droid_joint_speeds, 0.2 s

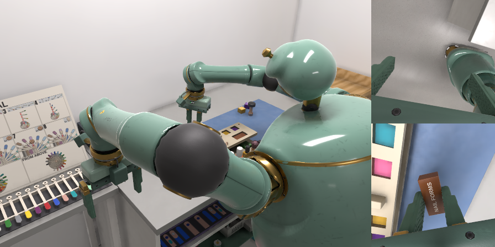R joints 105 13 -83 76 127 -118 -13, 587 -46 108, 3 0 -100, 91 42 3, 26. L joints 37 139 -24 126 156 -85 33, 328 438 217, 0 0 -100, 0 -100 0, 110. Torso joints 203. Base. Camera -184 672 745, 64 -56 -52, -66 -75 0

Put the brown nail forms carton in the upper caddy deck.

[0.30, 0.68, -0.20, 1.13, 0.36, 0.09, 1.03, 1.00, 0.00, 0.00, 0.00, 0.00, 0.00, 0.00, 0.00, 0.00, 0.000, 0.000, 0.000, 0.00]
